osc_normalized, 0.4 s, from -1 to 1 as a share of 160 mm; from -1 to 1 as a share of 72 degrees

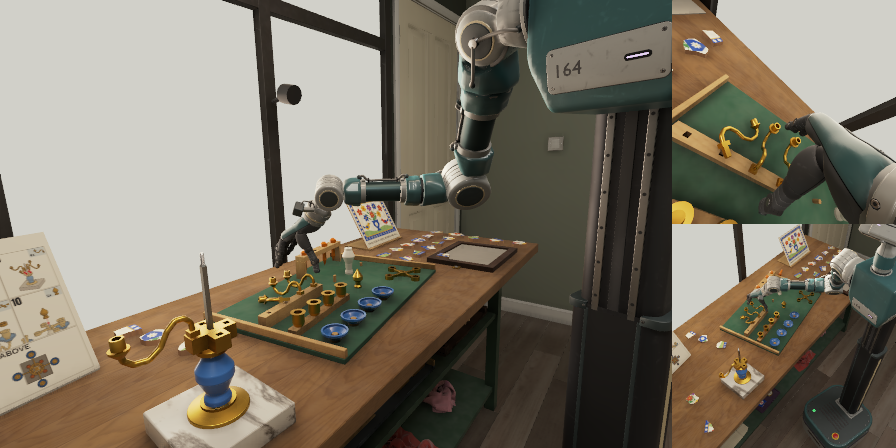R 249 -602 110, 0 0 -100, 43 -90 0, 96, tips 15 -18 120, 21 108 123, 4 112 123, -12 112 119, -28 108 100. Base. Camera 650 247 399, -52 -83 -19, -84 54 -4

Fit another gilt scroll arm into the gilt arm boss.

[0.004, 0.003, 0.000, 0.000, 0.000, 0.000, -1.00, 0.000, 0.000, 0.000, 0.000, 0.000, 0.000, 0.000, 0.000, 0.000, 0.000, 0.000, 0.000, 0.000, 0.000, 0.000, 0.028, -0.197, 0.039]
